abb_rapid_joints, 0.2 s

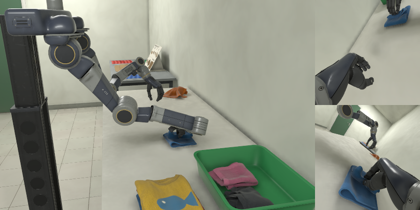R joints -3 44 17 29 54 -91 -110, 536 -23 843, -4 51 -86, -5 86 52, 2, tips 13 34 125, 17 51 125, 3 52 125, -13 47 121, -27 49 109. L joints 29 30 13 78 30 -97 -70, 492 385 902, 0 0 -100, -81 58 0, 29, tips 15 -25 124, 21 -69 126, 4 -69 125, -13 -70 122, -28 -72 109. Torso joints 649. Base. Camera 217 -1182 1377, 18 94 -31, 98 -19 -1
T_ROB_R: MoveAbsJ [-3.2,43.7,17.4,29.0,53.7,-91.5,-110.3], vmax, fine, tool0;
T_ROB_R: g_MoveTo 2.3;
T_ROB_R: Set_thumb [13.1,34.0,125.4];
T_ROB_R: Set_index [17.0,50.8,125.3];
T_ROB_R: Set_middle [3.4,51.8,124.7];
T_ROB_R: Set_ring [-12.6,47.2,121.4];
T_ROB_R: Set_little [-27.4,48.7,109.1];
T_ROB_L: MoveAbsJ [29.3,30.3,12.8,78.2,29.7,-96.9,-69.9], vmax, fine, tool0;
T_ROB_L: g_MoveTo 29.3;
T_ROB_L: Set_thumb [15.2,-24.9,124.5];
T_ROB_L: Set_index [20.7,-69.1,125.6];
T_ROB_L: Set_middle [3.9,-69.3,125.0];
T_ROB_L: Set_ring [-12.6,-69.6,121.5];
T_ROB_L: Set_little [-27.7,-71.9,109.4];
Set_torso [648.5];
Set_base [0.0,0.0,0.0];

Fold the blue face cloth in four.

T_ROB_R: MoveAbsJ [-2.8,44.0,17.2,27.3,53.5,-90.8,-111.4], vmax, fine, tool0;
T_ROB_R: g_MoveTo 0.0;
T_ROB_R: Set_thumb [17.8,65.2,111.9];
T_ROB_R: Set_index [19.7,35.3,118.8];
T_ROB_R: Set_middle [4.2,46.7,122.1];
T_ROB_R: Set_ring [-12.6,47.0,121.3];
T_ROB_L: g_MoveTo 29.7;
T_ROB_L: Set_thumb [15.3,-24.4,124.4];
T_ROB_L: Set_index [20.7,-69.3,125.6];
T_ROB_L: Set_middle [4.0,-69.4,125.0];
T_ROB_L: Set_ring [-12.6,-70.3,121.6];
T_ROB_L: Set_little [-27.7,-71.8,109.4];
Set_base [0.1,0.2,0.0];
